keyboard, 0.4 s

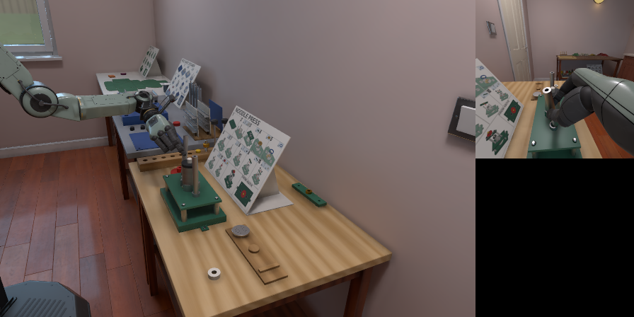R -182 455 1085, 63 75 -17, 5 -26 -96, 3, tips 20 41 148, 21 72 151, 9 54 76, -13 51 67. Base. Camera 1397, 1 40 91, 100 -3 0

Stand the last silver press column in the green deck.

> a1 f7 k1 l4 x3
